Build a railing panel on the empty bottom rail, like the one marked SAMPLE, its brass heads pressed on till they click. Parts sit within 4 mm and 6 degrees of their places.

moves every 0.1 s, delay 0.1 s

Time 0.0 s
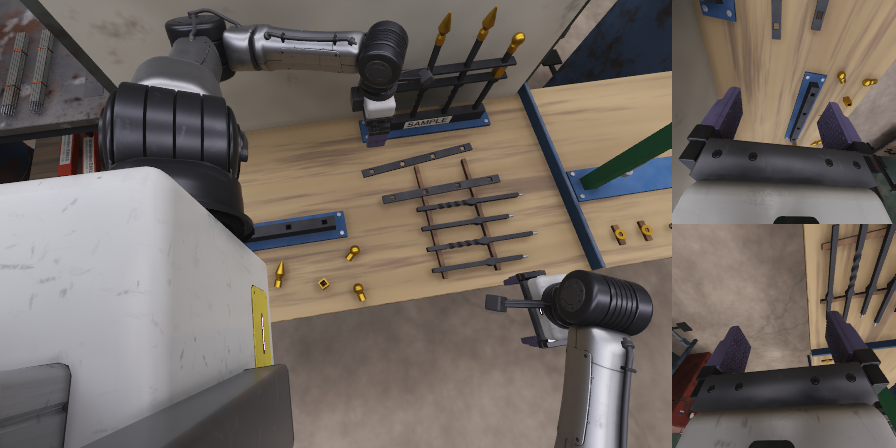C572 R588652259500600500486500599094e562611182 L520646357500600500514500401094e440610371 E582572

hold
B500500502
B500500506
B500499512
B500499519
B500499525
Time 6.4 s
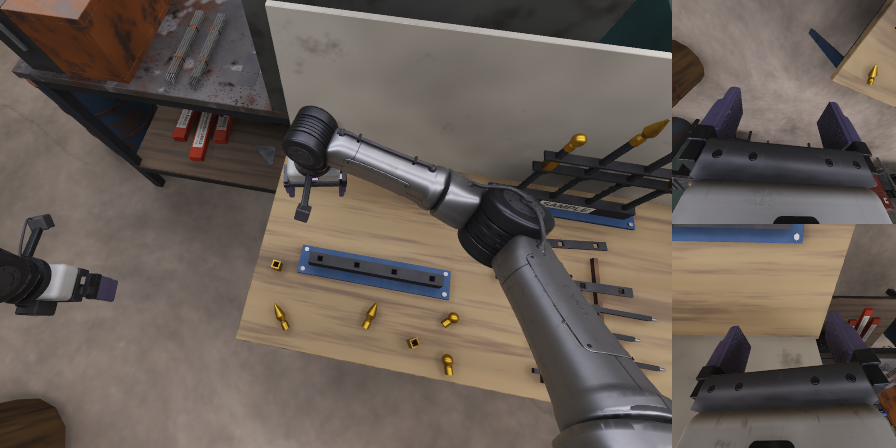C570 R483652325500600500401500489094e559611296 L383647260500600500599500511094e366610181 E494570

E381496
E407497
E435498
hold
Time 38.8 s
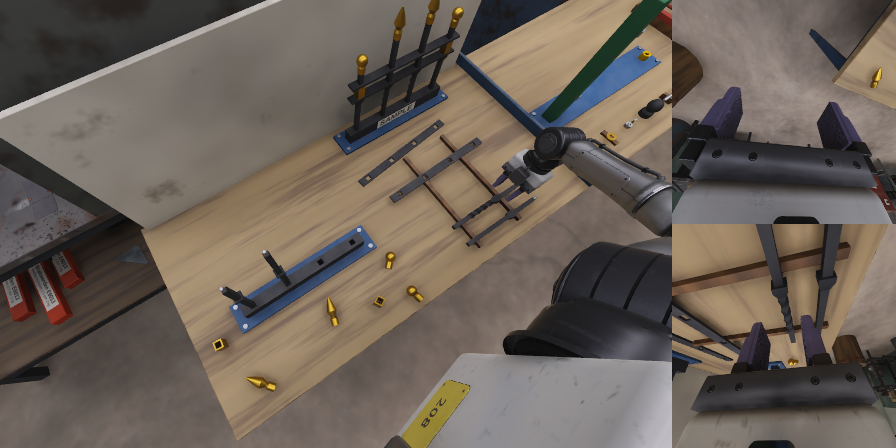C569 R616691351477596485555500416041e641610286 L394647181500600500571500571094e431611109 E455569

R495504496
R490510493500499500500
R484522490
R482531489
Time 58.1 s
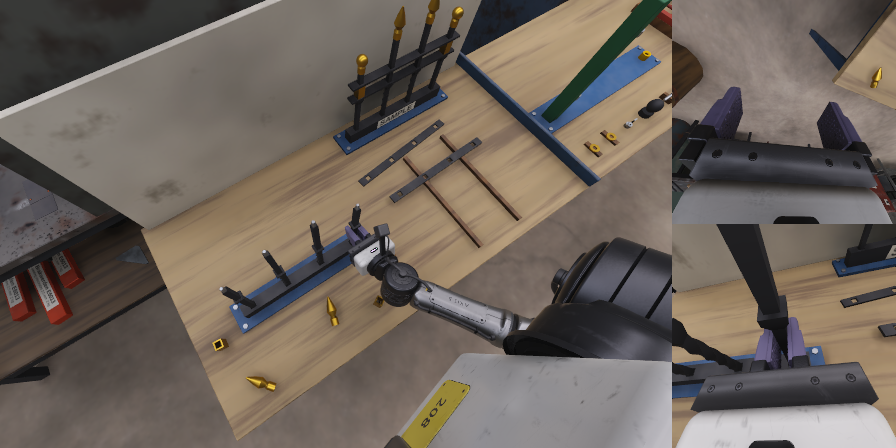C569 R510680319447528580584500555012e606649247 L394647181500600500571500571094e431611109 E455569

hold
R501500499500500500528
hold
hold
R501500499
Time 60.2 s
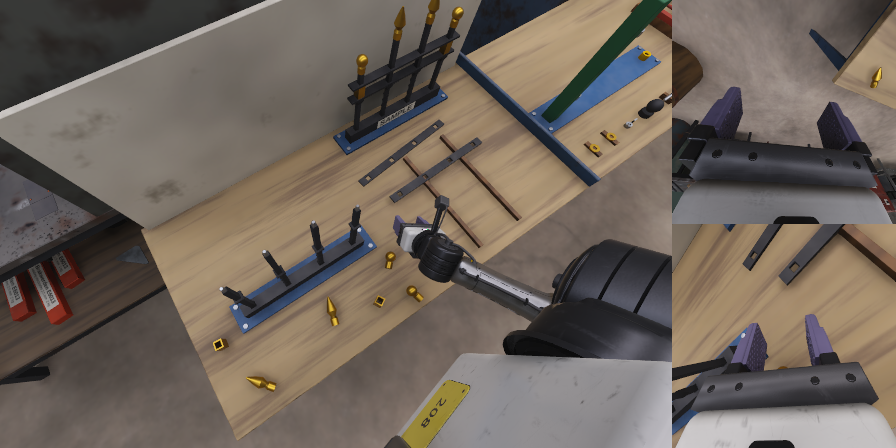C569 R550691330485570570598522499050e623639254 L394647181500600500571500571094e431611109 E455569

R526508534486513501500
R524506533486514501500
R522504533486514501500
R521502533486514501500e497498532
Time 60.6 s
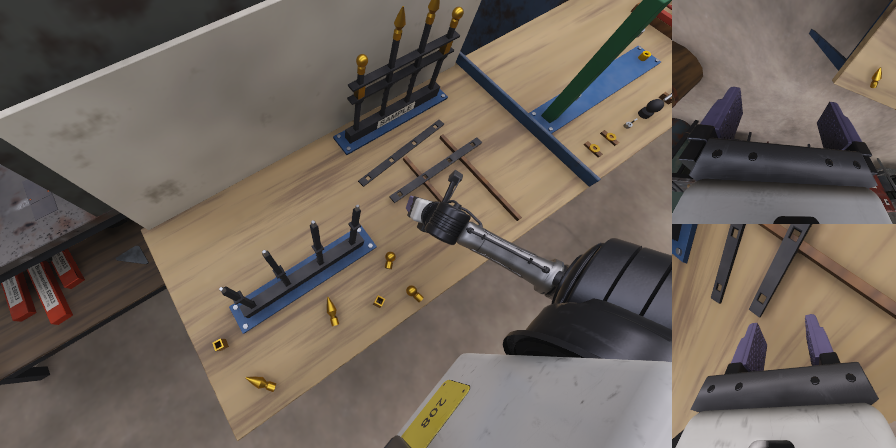C569 R560694345496583556595521476050e623638268 L394647181500600500571500571094e431611109 E455569

R521500534486514501500e495498532
R520498533486514502500e493498531
R518496533486514502500
R517495532487514502500
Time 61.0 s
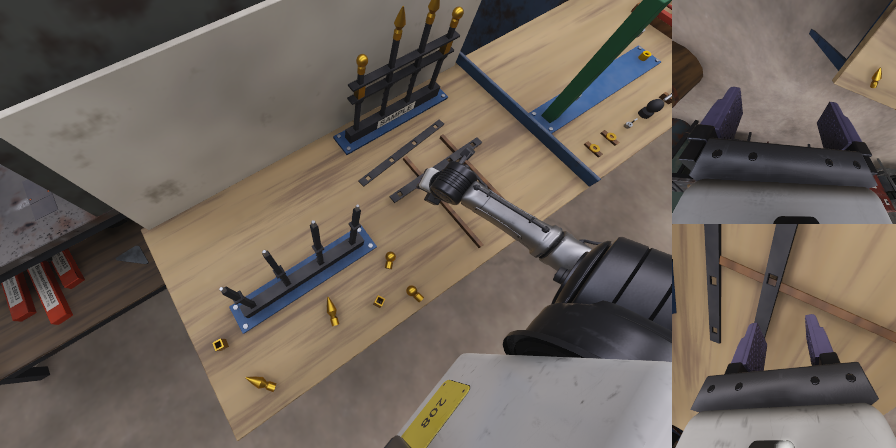C569 R568694359503592538587516453050e621637281 L394647181500600500571500571094e431611109 E455569

R516494530487514503500
R515494528487514503500
R514494526487514503500
R512494524487514504500
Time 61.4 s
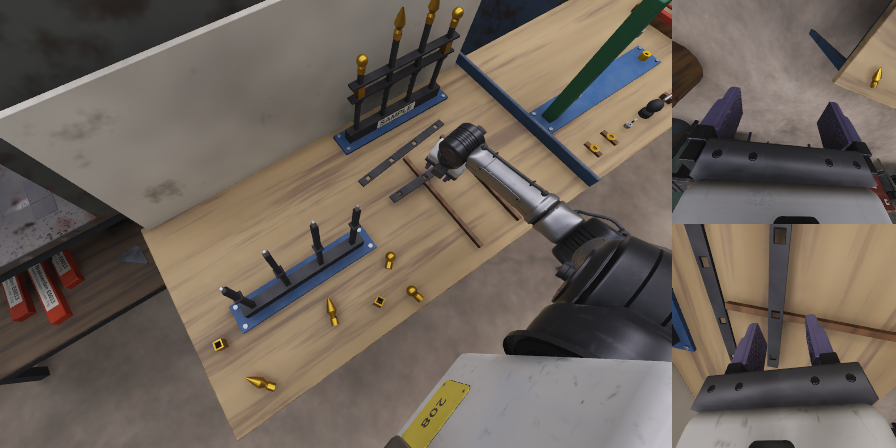C569 R575691371505598519575509434050e616635293 L394647181500600500571500571094e431611109 E455569

R511495520488513504500
R509497516489512504500e485499519
R507500513491510503500
R505503511494507503500
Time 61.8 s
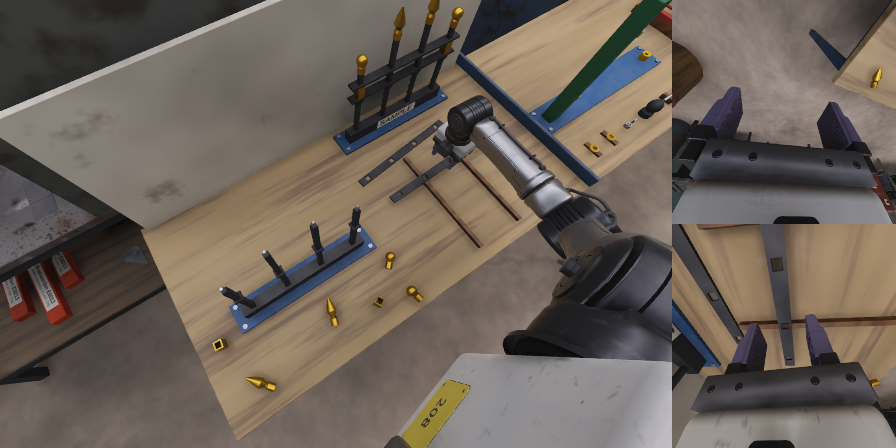C569 R579690378501600502562501421050e610634302 L394647181500600500571500571094e431611109 E455569

R503503507497503501500
hold
hold
hold
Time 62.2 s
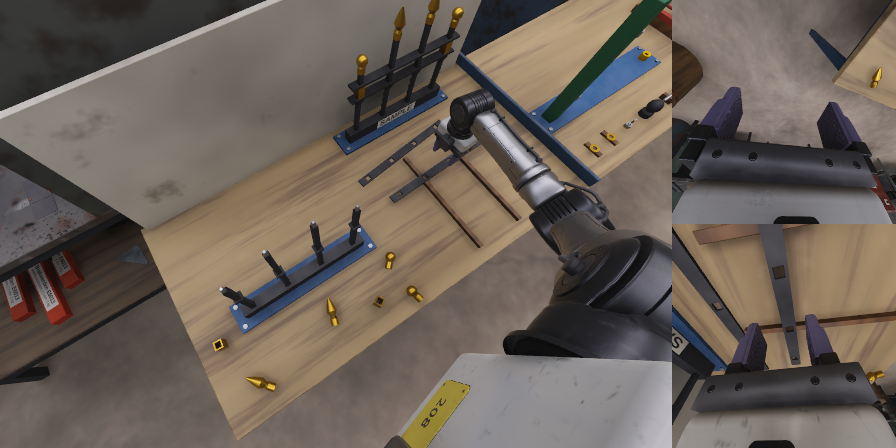C569 R579691380500600499559500420050e608634304 L394647181500600500571500571094e431611109 E455569

R501507500
R501514500
R501525499501501500500
R500532499
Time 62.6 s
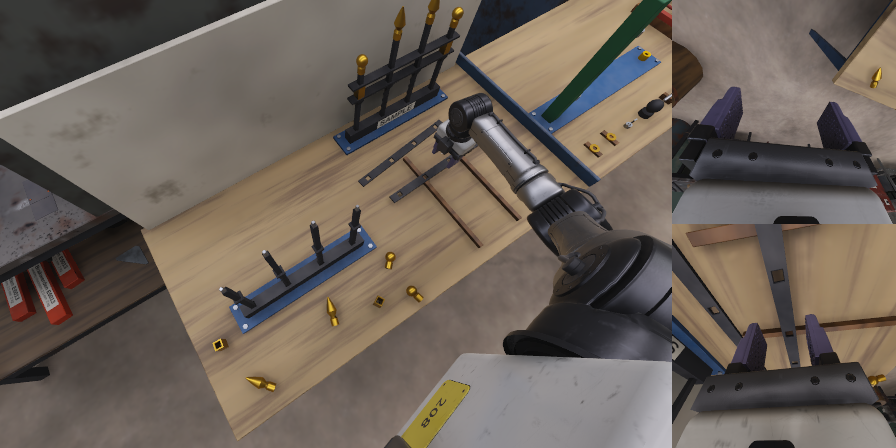C569 R580696380500600500559500419050e607635304 L394647181500600500571500571094e431611109 E455569

R500531499
R500524500500500499460
R500517501500500499460
R500514500500500500460
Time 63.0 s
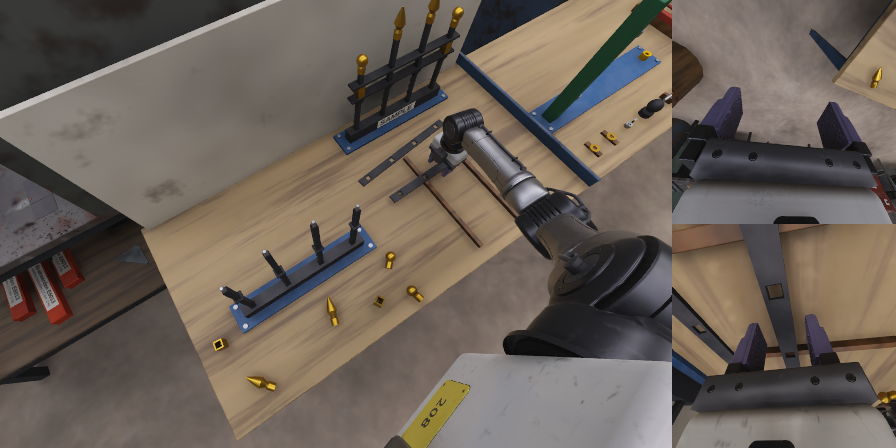C569 R580707380501600500559500419050e602637305 L394647181500600500571500571094e431611109 E455569

R500508499
R500503499500500500460
hold
hold
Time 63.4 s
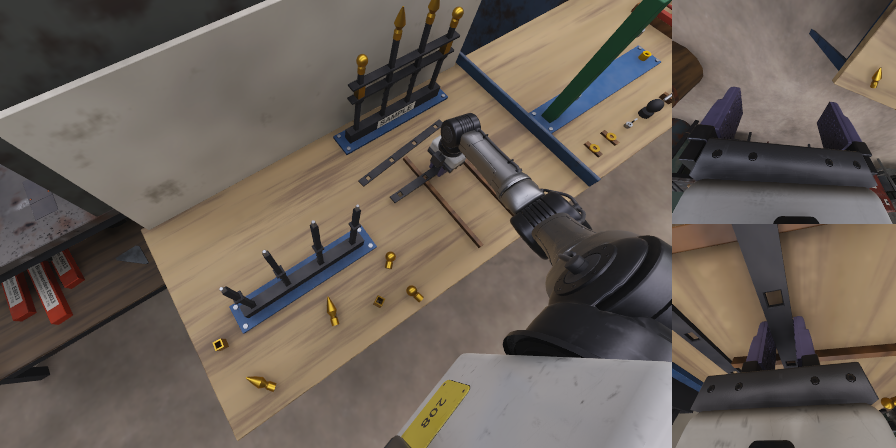C569 R580709379500600500559500419025e601638305 L394647181500600500571500571094e431611109 E455569

hold
R500499500
R500495500
R500489501
R500479502
R500473501
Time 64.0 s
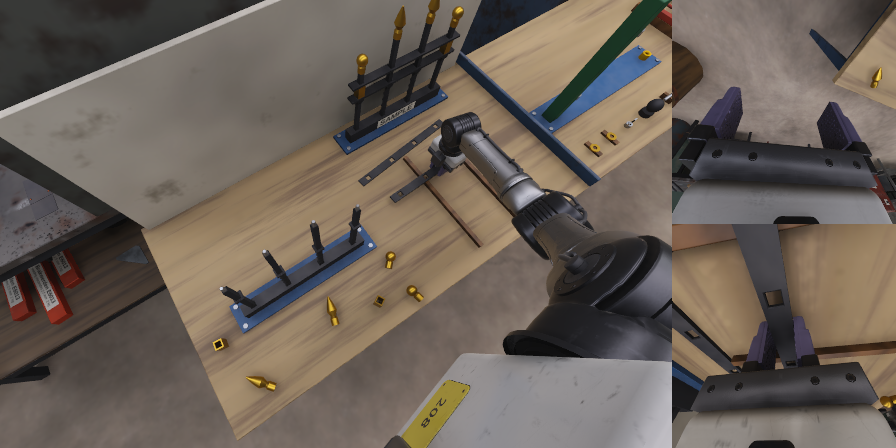C569 R580707379500600500559500419025e603637304 L394647181500600500571500571094e431611109 E455569

R501475501e509497497
R501483501
R500491500
hold
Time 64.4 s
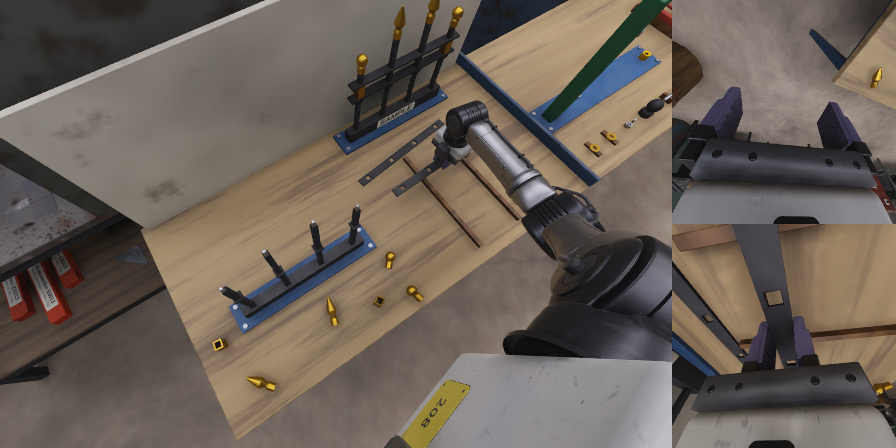C569 R580698379500600500559500419025e606636304 L394647181500600500571500571094e431611109 E455569

hold
hold
hold
R499492501
R499483500
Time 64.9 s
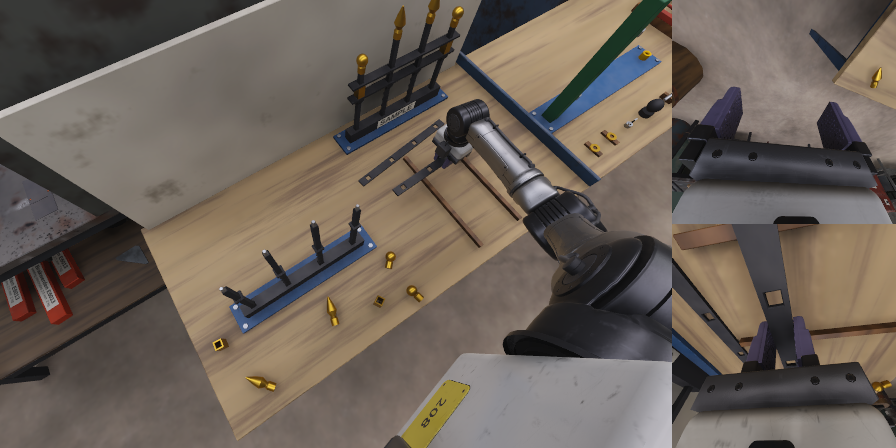C569 R580698379500600500559500419025e606636304 L394647181500600500571500571094e431611109 E455569

R496468499500499498500
R493457498499498495500
R488449496498496491500
R483448494496495488500
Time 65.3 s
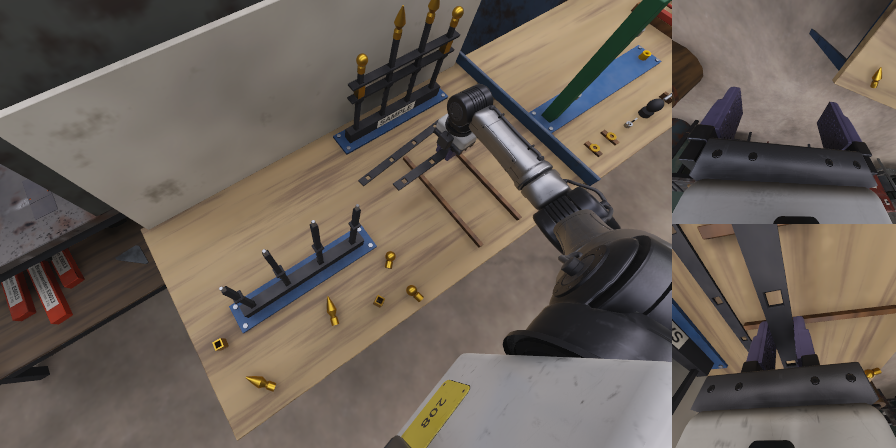C569 R577681378507600499561495421025e611631306 L394647181500600500571500571094e431611109 E455569

R479447492496494487500
R477448490496495489500e504471528
R474450488496496491500e507462532
R473452488495496492500e503459534
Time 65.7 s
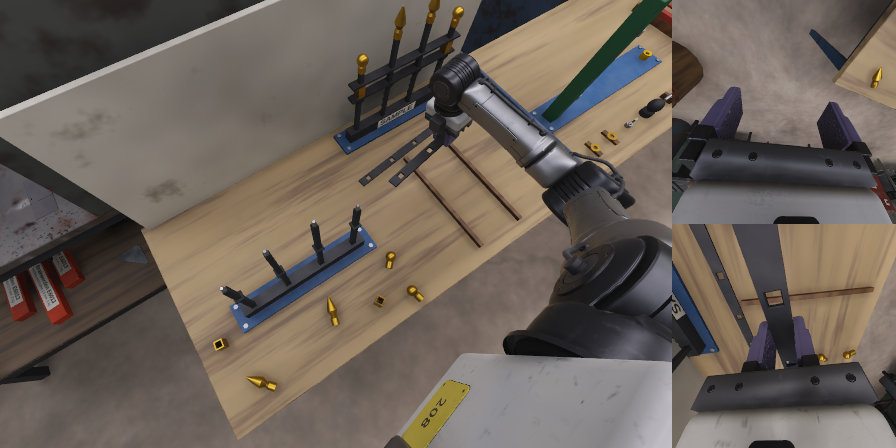C569 R567661374524597496564481426025e612620316 L394647181500600500571500571094e431611109 E455569

R470454486495497494500e497462533
R468455485496497495500e493463531
R468457484496498496500e490461530
R468460485496499497500e488458529
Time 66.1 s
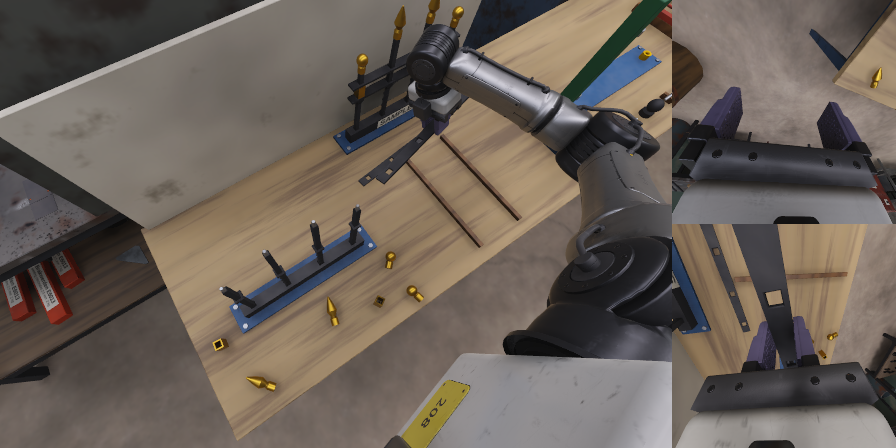C569 R555642367532595491566472430025e610605329 L394647181500600500571500571094e431611109 E455569

R468463484497499499500e486460526
R468465483497499499500e484464523
R467465481497500500500e481467521
R465465480497500501500e478470519
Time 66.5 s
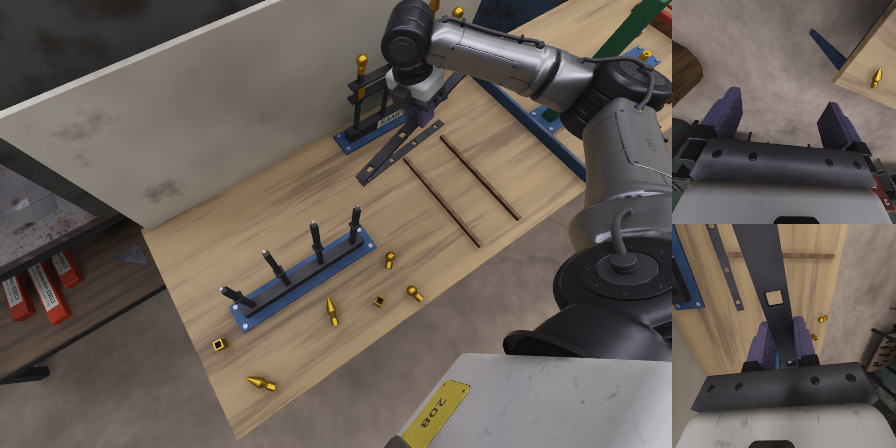C569 R541628360533594488566468432025e603590339 L394647181500600500571500571094e431611109 E455569

R463466479497500501500e474471518
R461467477497501501500e472477516
R459468475497501502500e467481515
R458469473497501503500e466484513
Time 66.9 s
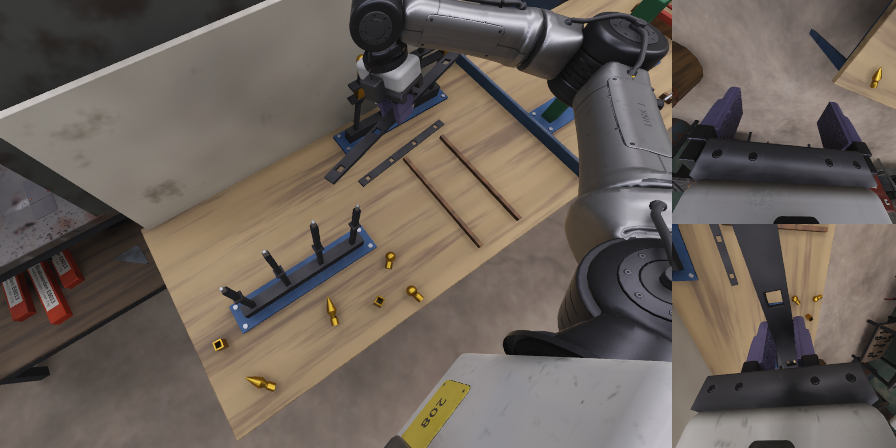C569 R526615350531594484566467432025e592580346 L394647181500600500571500571094e431611109 E455569

R457471471497501504500e467483511
R457473470498502505500e465476510
R458476468499502505500e468471509
R458478466499503505500e467470507
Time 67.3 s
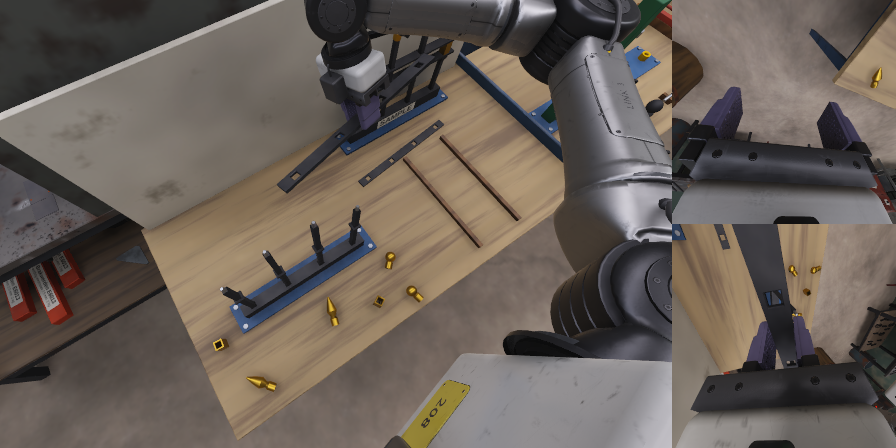C569 R508604338525595482566469432025e578571350 L394647181500600500571500571094e431611109 E455569

R459480464499503506500e465478505
R458482462500503507500e463485502
R461489459501504507500
R463493457502505508500
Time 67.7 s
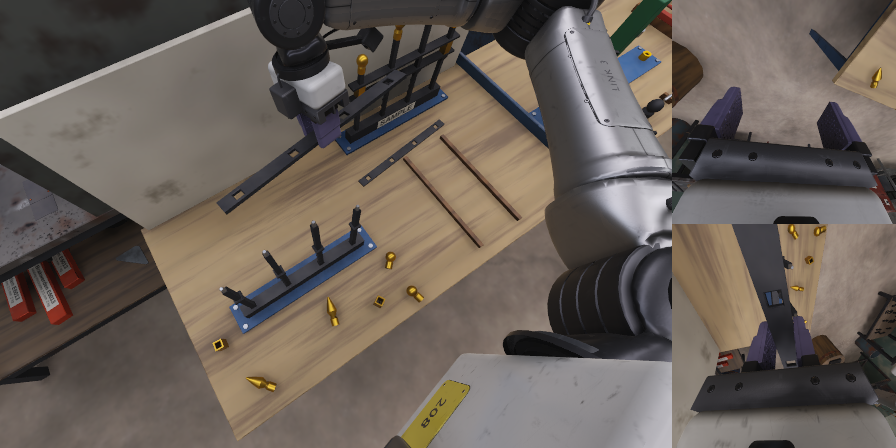C569 R492597322516597481565475428025e563564351 L394647181500600500571500571094e431611109 E455569

R468501455504506509500
R475513454506507509500
R486527458508507507500
R496539468510507505500
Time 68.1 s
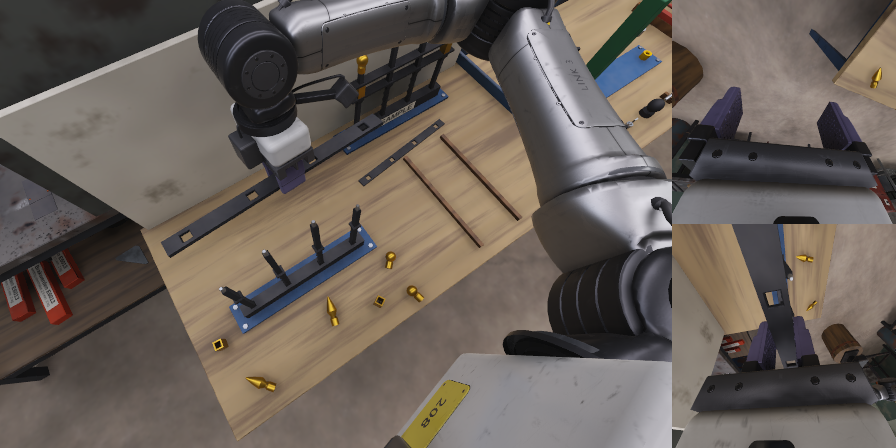C569 R482603304504599489560489420025e551566350 L394646181500600500571500571094e431611109 E455569

R501546478510506503500
R504548487507503501500e491521497
R503542494503501500500e497519498
R502530498
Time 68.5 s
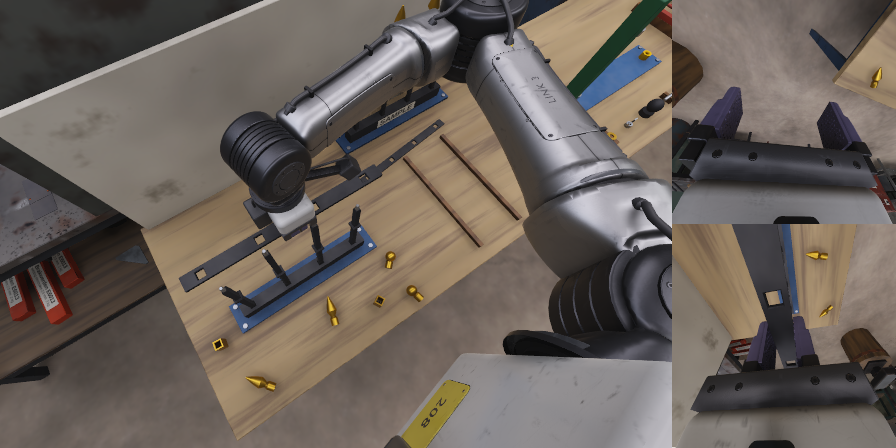C569 R483623298501600499555499417025e547575349 L394647181500600500571500571094e431611109 E455569

R501517500
hold
hold
hold
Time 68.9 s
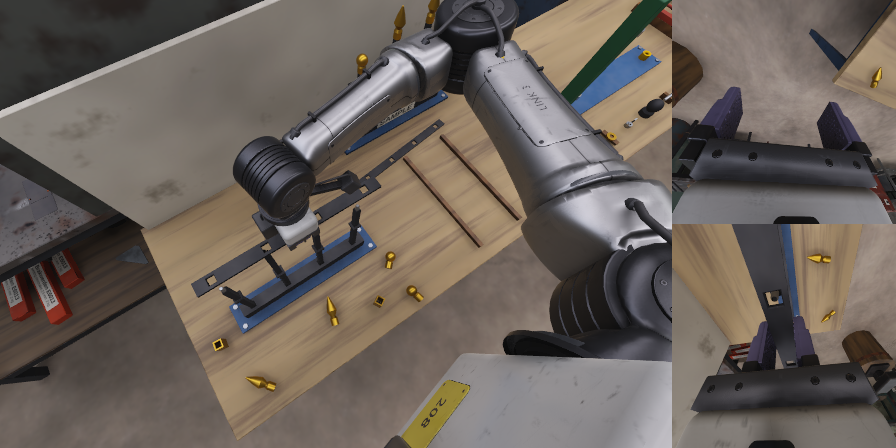C569 R483627297501600499555499416025e547578349 L394647181500600500571500571094e431611109 E455569

R500499500
hold
R497501499
R494502499501500501500
R494502499
R497503499
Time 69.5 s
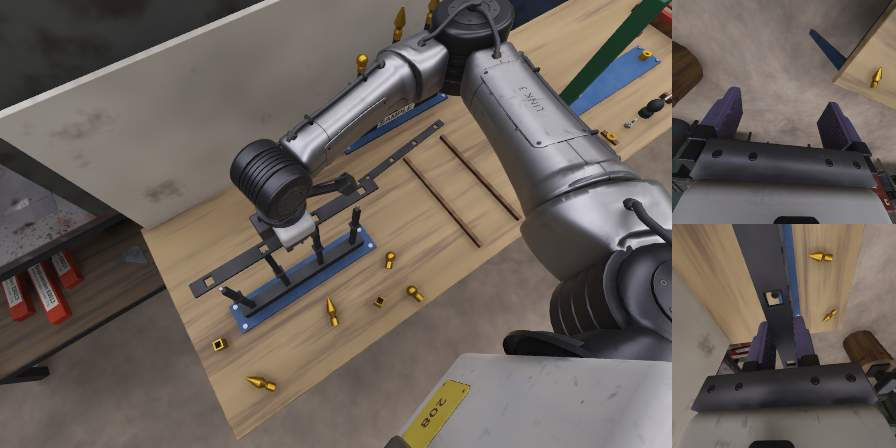C569 R482628297500600500555500416025e545578348 L394647181500600500571500571094e431611109 E455569

R499505500
R499508500501500501500
R500510500
R500511500501500501500
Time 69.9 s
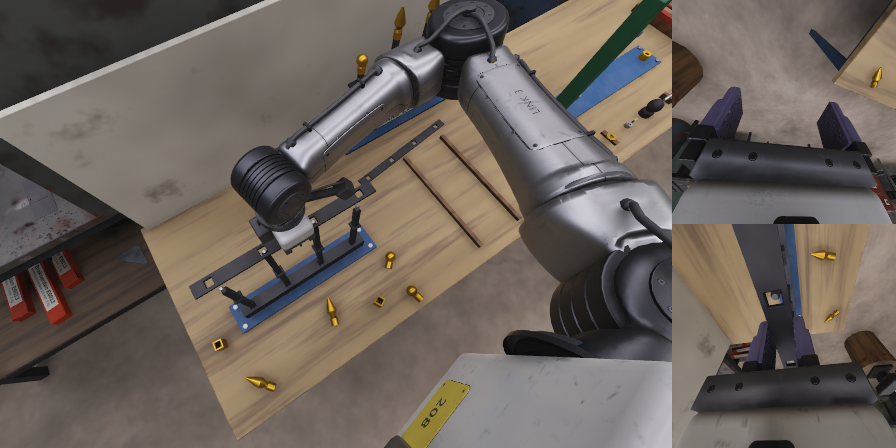C569 R481632297499600501555501416025e545580348 L394647181500600500571500571094e431611109 E455569

R500513500502500501500
R500516500502500501500
R500518500502500501500
R500518500502500501500
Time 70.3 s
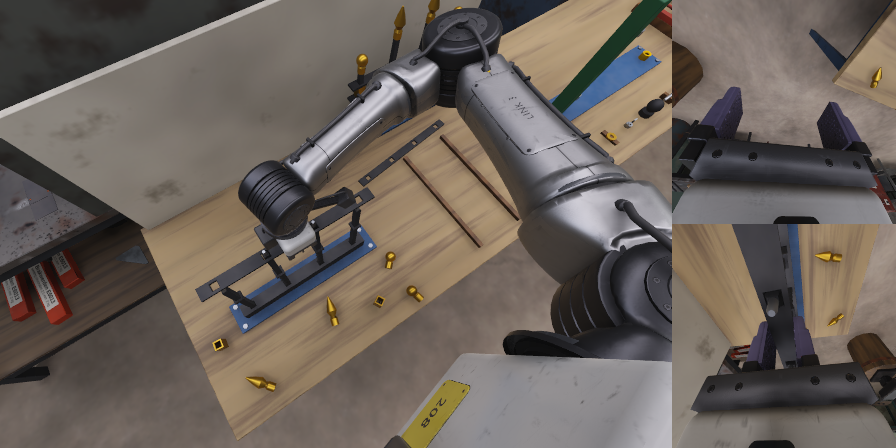C569 R481638297498600503555503416025e545583347 L394647181500600500571500571094e431611109 E455569

R500516500502500501500
R500513500501500501500
R500512501501500501500
R500512501501500501500
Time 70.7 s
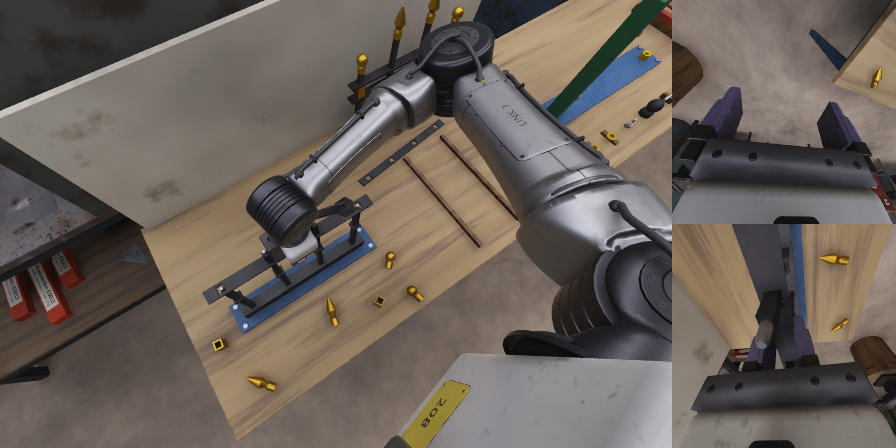C569 R481645297497600506555506417025e545588346 L394647181500600500571500571094e431611109 E455569

R500516500502500502500
R500520500
R500525500501500501500e498510496
R499528500
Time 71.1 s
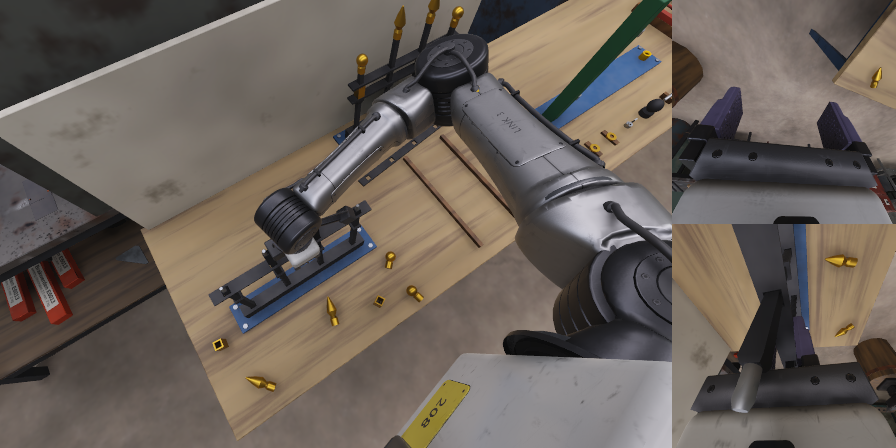C569 R481652297495600507555509417025e545591346 L394647181500600500571500571094e431611109 E455569

R500529500
R500528500
R500521500
R500514500
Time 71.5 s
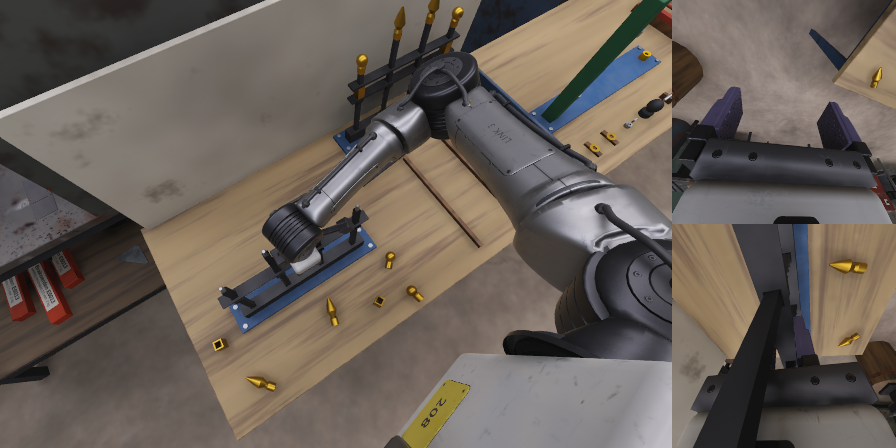C569 R481666297495600508555509417025e545598343 L394647181500600500571500571094e431611109 E455569

R500506500
hold
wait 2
R500501501500500500520
hold
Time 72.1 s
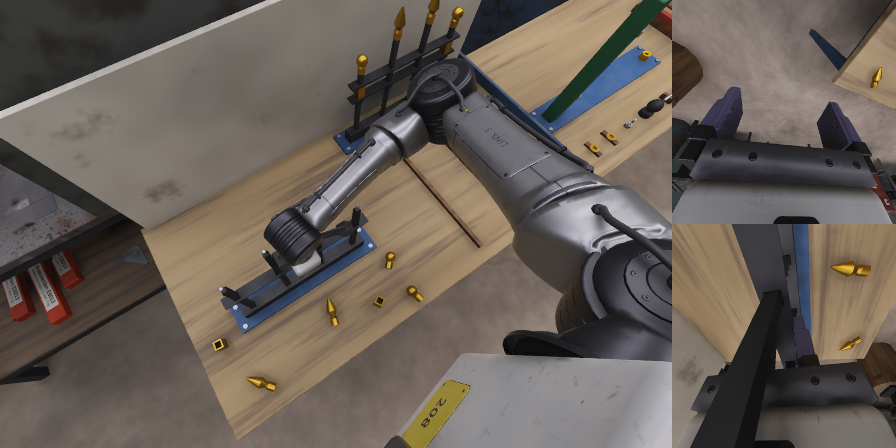C569 R481668297495600508555509417025e545599343 L394647181500600500571500571094e431611109 E455569

hold
R500500500
R500494499
R500484500
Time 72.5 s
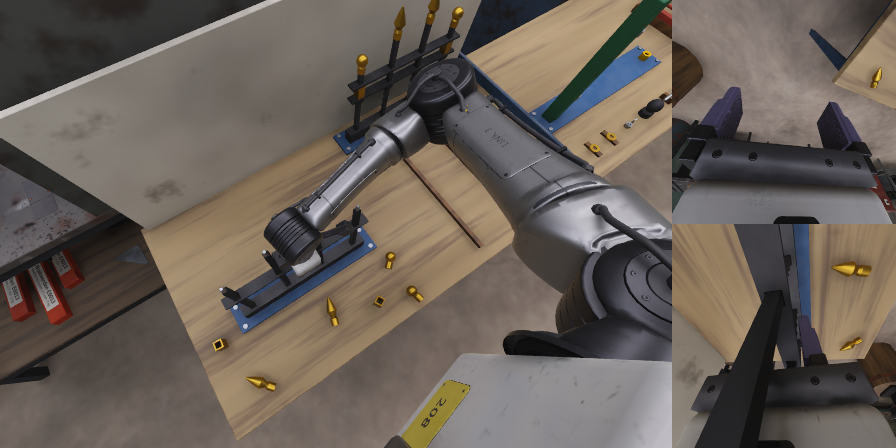C569 R481668297495600508555509417044e545599343 L394647181500600500571500571094e431611109 E455569

R500468501
R500454500
R500446500e498469509
R500444500
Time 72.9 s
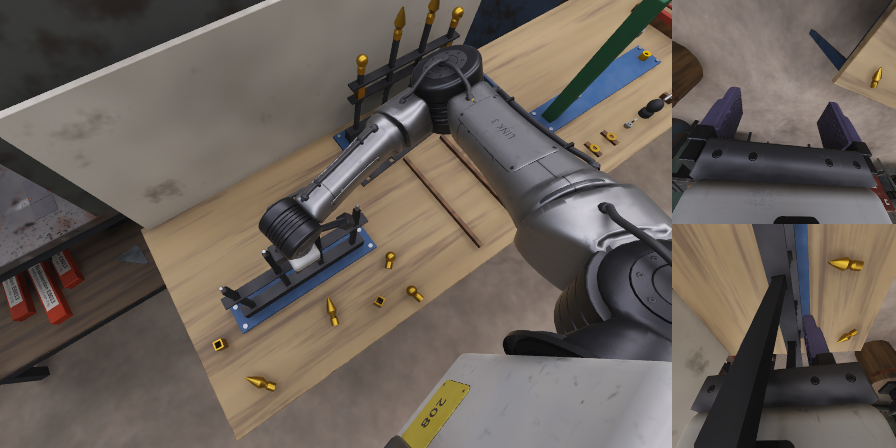C569 R481653297495600508555509417045e545590346 L394647181500600500571500571094e431611109 E455569

R500445500
R500449500
R500462500
R499476500
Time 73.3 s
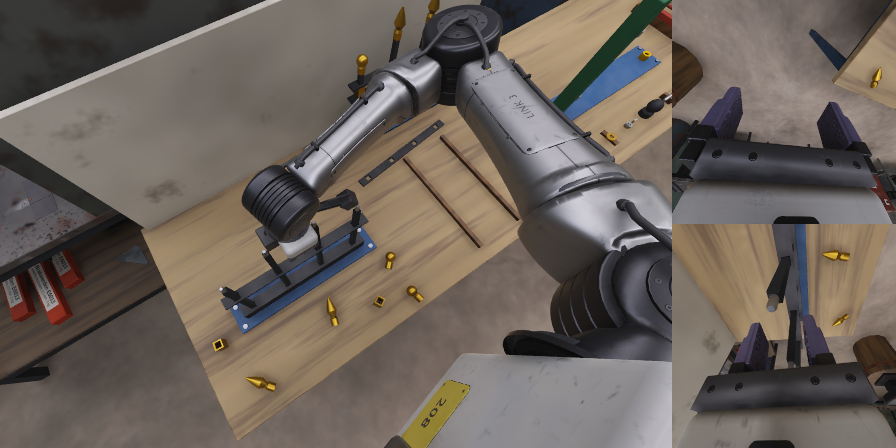C569 R481631297495600508555510417045e544579348 L394647181500600500571500571094e431611109 E455569

R500489500
hold
hold
hold
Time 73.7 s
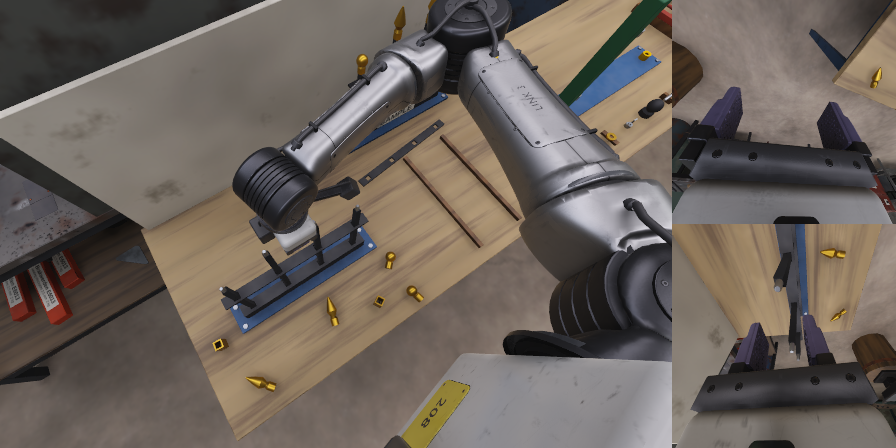C569 R481626297495600508555509417045e544577348 L394647181500600500571500571094e431611109 E455569

B497501501
B487503506
B474505512
B460508519
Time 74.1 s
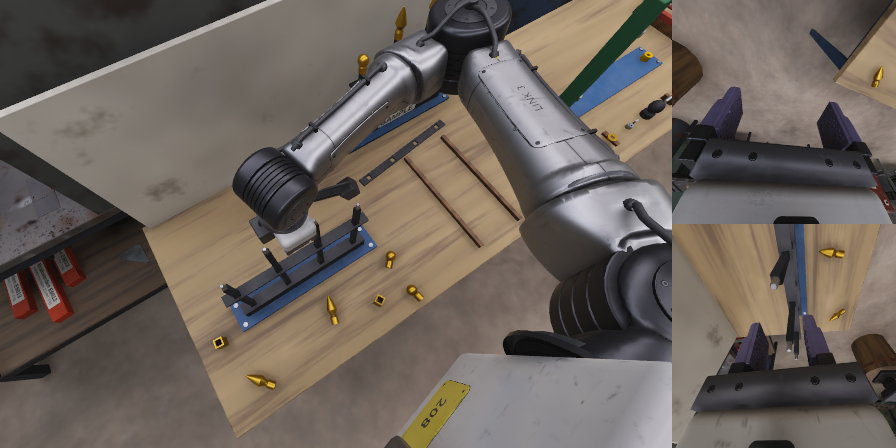C568 R481626298495600508555510417045e545578349 L394647181500600500571500571094e430611110 E455568

B449512523
B442514527
B439515528
B439517528
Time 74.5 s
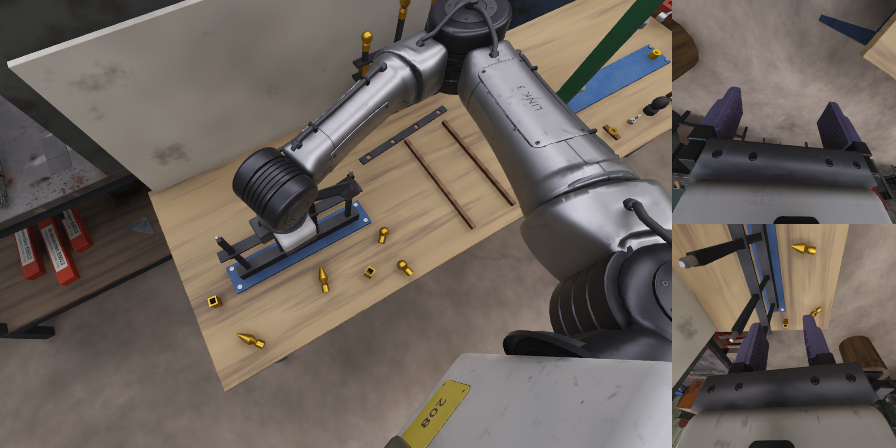C569 R481626297495600508555509417045e544577348 L394647181500600500571500571094e431611109 E455569

R500500500 B444517526
B452515523
B464513518
B476509512
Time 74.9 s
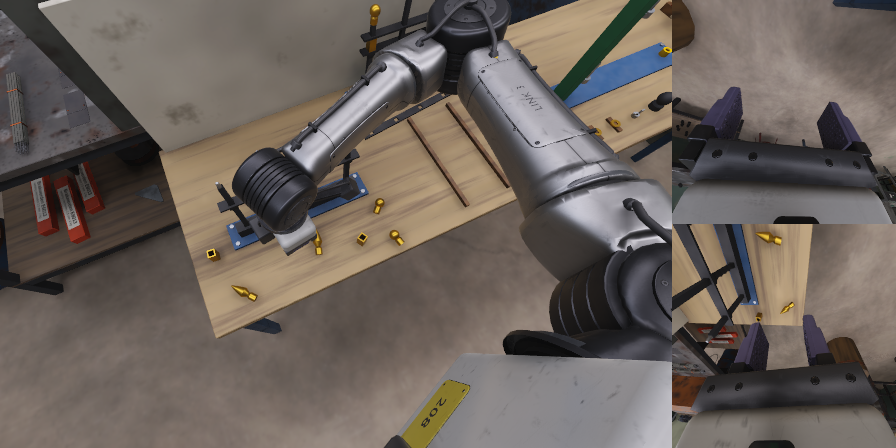C569 R482627297495600508555509417045e544577348 L394647181500600500571500571094e431611109 E455569

B489504506
B496501508
B496502519
B491504535
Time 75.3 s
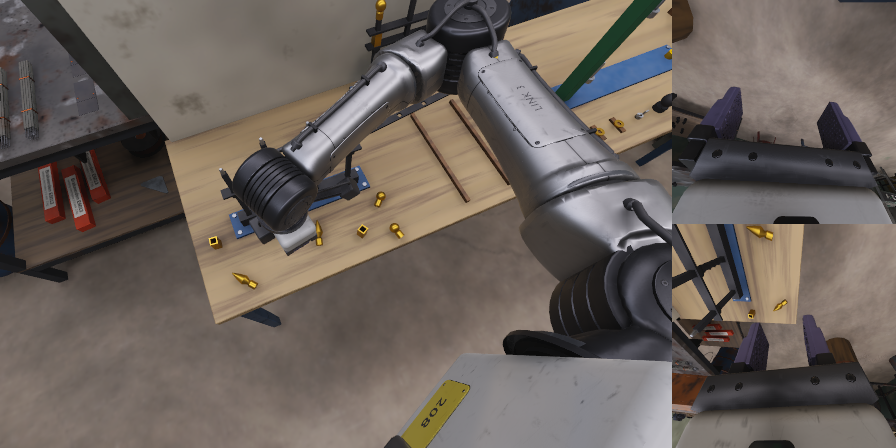C568 R481626297495600508555510417045e544577348 L394647181500600500571500571094e431611108 E455568

B485506550
B481508561
B479510569
B479512574
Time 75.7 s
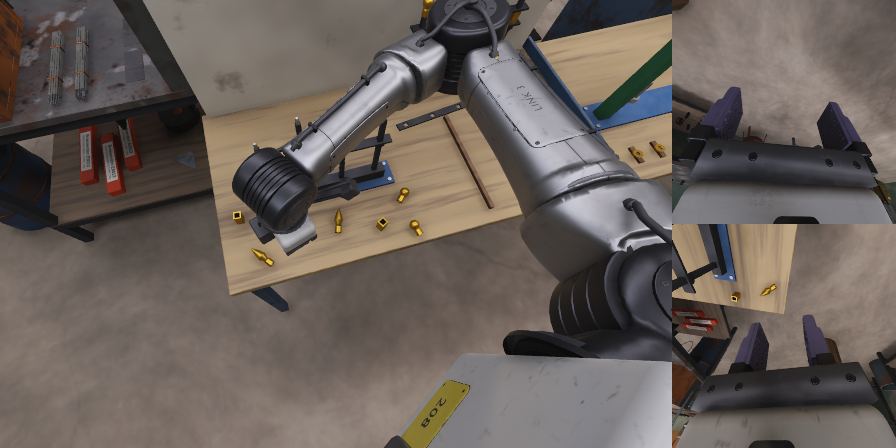C569 R481626297495600508555509417045e544577348 L394647181500600500571500571094e431611108 E455569

B480513575
B481514572
B483513566
B486512556
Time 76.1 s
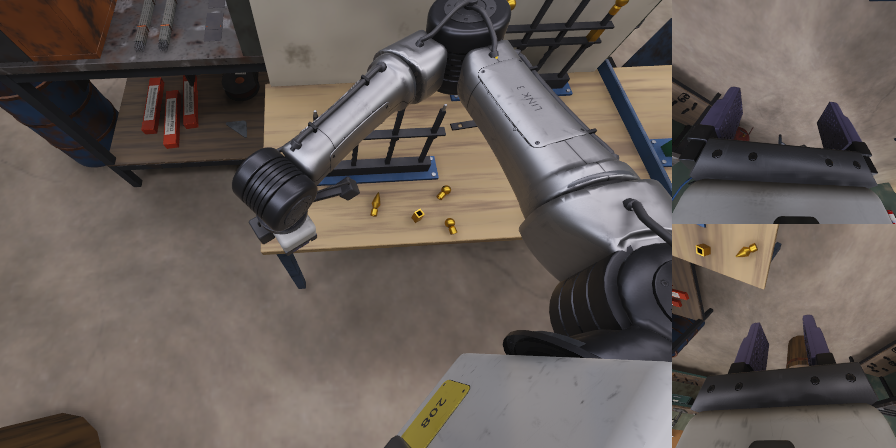C569 R481626297495600508555509417045e544577348 L394647181500600500571500571094e431611109 E455569

B490510544
B494507530
B497503515
hold
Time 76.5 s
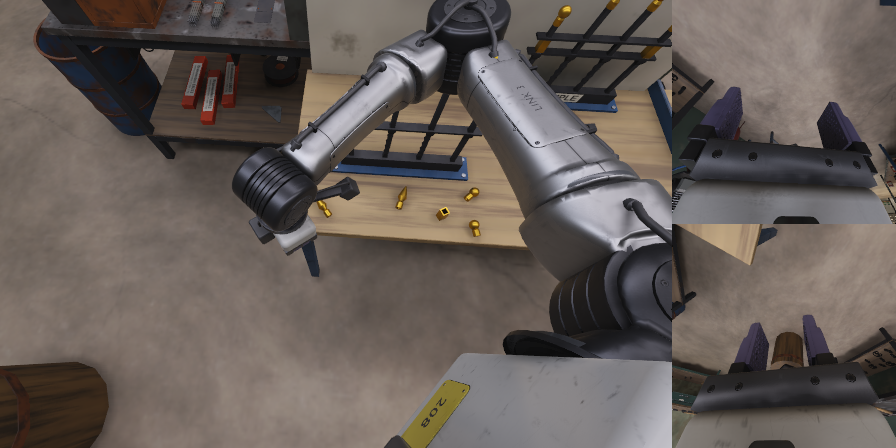C569 R481626297495600508555509417045e544577348 L394647181500600500571500571094e431611109 E455569

hold
hold
hold
hold
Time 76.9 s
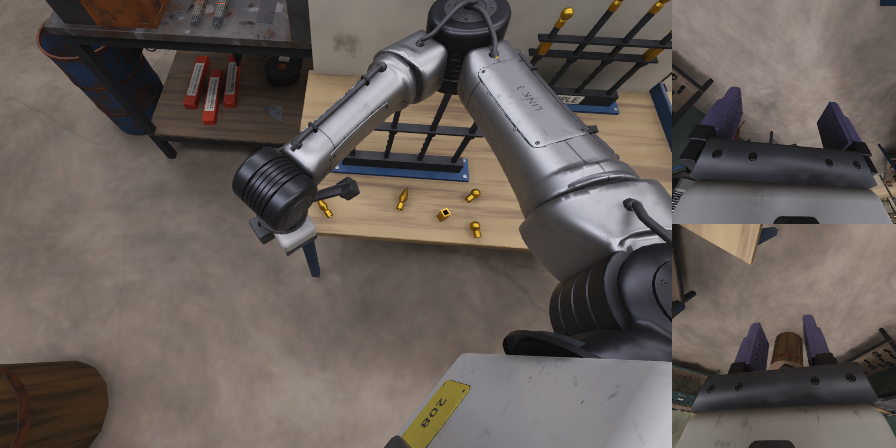C569 R481626297495600508555509417045e544577348 L394647181500600500571500571094e431611109 E455569

hold
hold
R500500505500498500500
R500502512501496499500
R500511524503493498500
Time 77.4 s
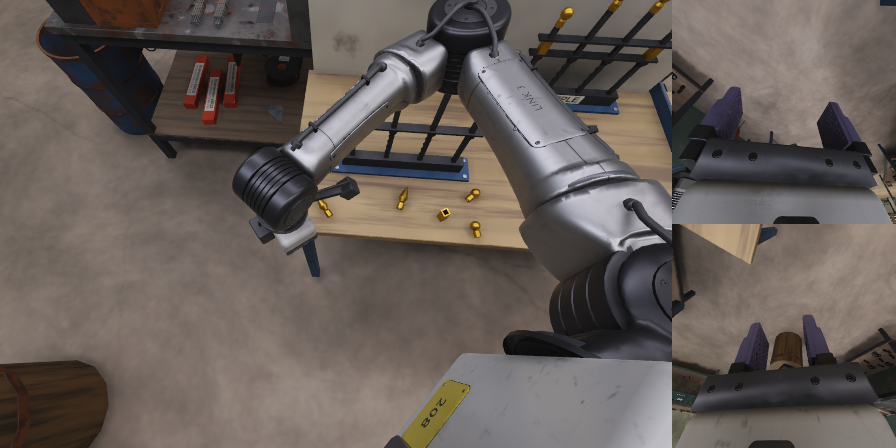C569 R481626298495600508556509418045e546577349 L394647181500600500571500571094e431611109 E455569

R499522534505490497500
R499531540506489495500
R500534542507489493500
R500534543509489492500
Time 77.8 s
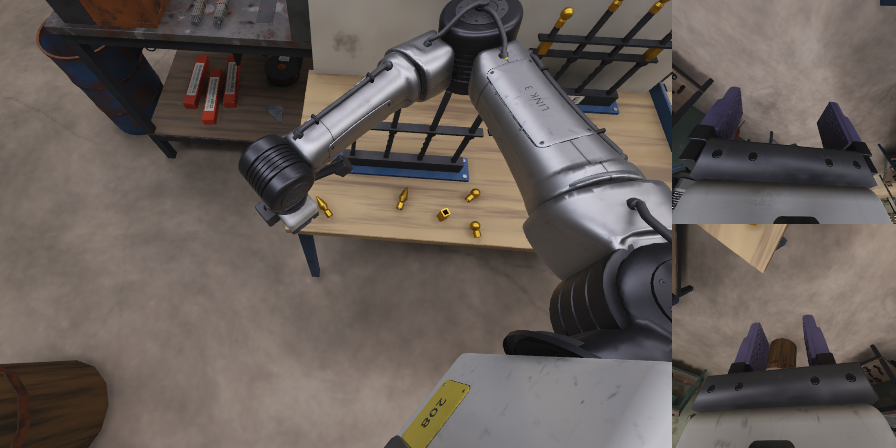C569 R481634310498599513566511426045e549579349 L394647181500600500571500571094e431611109 E455569

R499534543510489492500
R499534544510489492500
R500533544511490491500
R501532545511490491500e492504498
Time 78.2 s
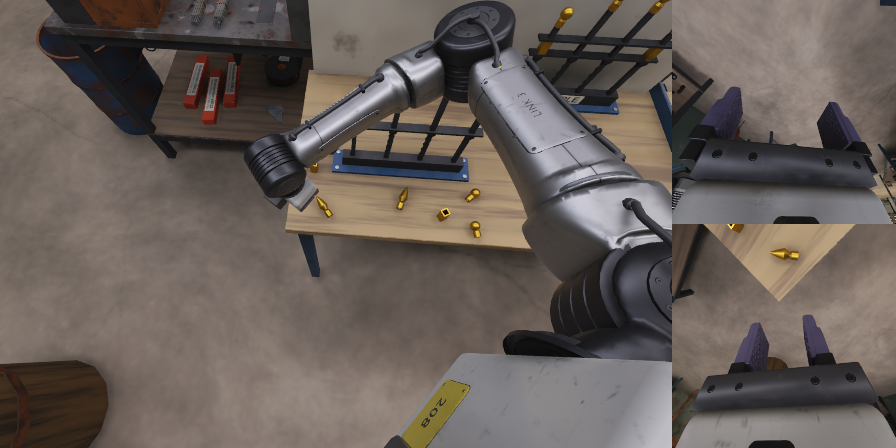C569 R481651331508596528579511440045e549583348 L394647181500600500571500571094e431611109 E455569

R501531545511489491500e489505497
R501530546511489491500e488508496
R502531545511489491500e487511495
R502531545511489491500e488510495
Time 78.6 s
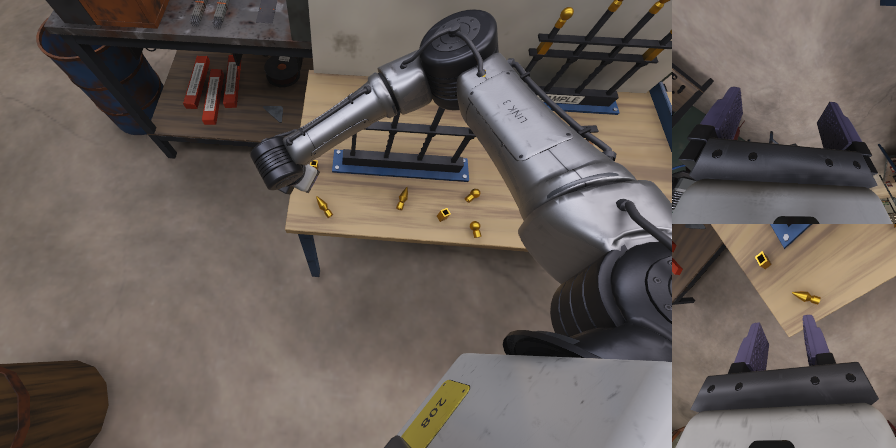C569 R482664350515588544589507455045e544586347 L394647181500600500571500571094e431611109 E455569

R503530545512489492500
R503530545511489493500
R504531544511489493500
R504532541510488494500
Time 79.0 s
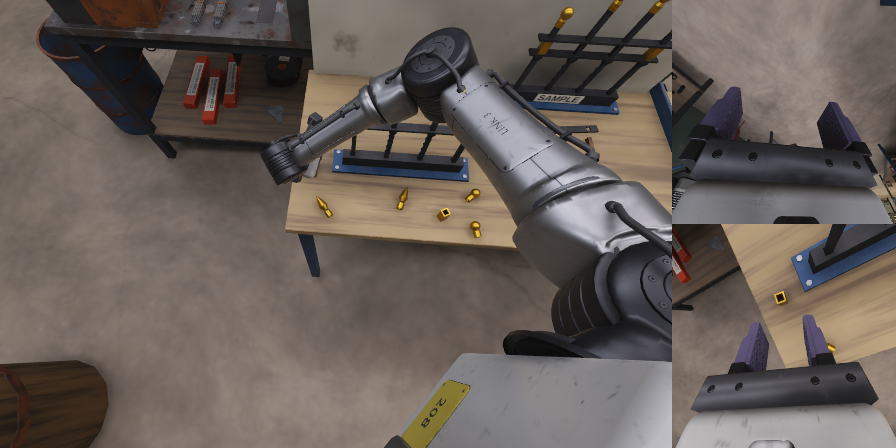C569 R483675367517580558595503468045e541590345 L394647181500600500571500571094e431611109 E455569

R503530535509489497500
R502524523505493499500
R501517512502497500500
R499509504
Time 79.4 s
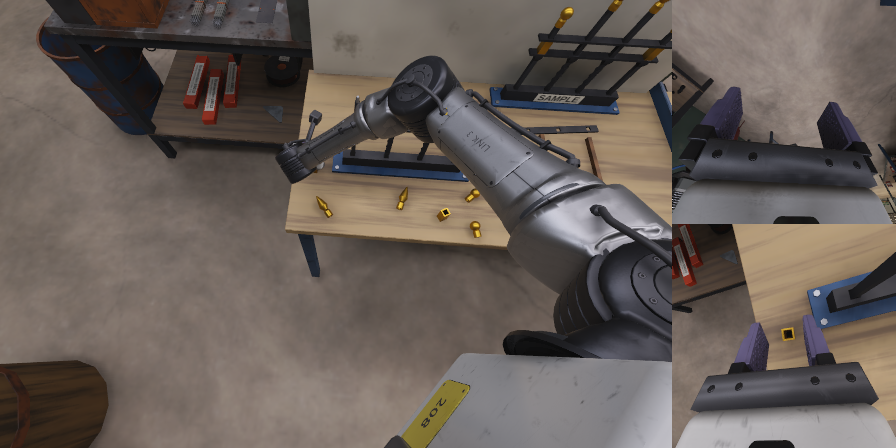C569 R485688382513571569598499482045e537599341 L394647181500600500571500571094e431611109 E455569

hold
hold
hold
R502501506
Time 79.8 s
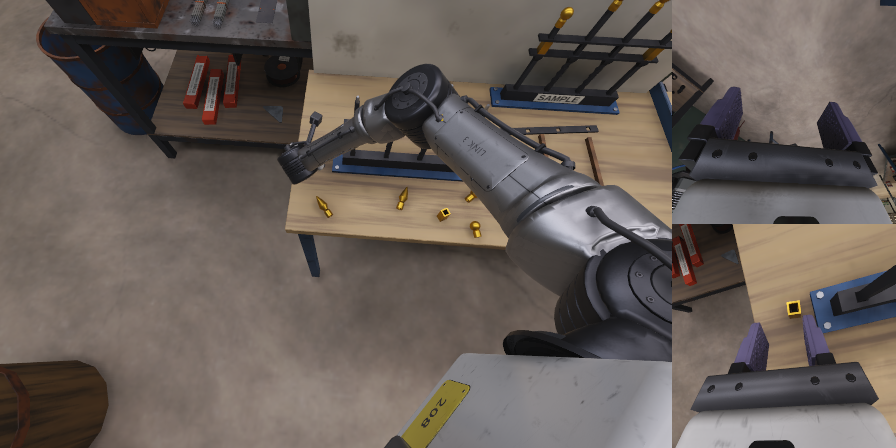C569 R485689382513571569598500482045e537600340 L394647181500600500571500571094e431611109 E455569

R506504513
R511512521501500500500
R513520524
R509525517
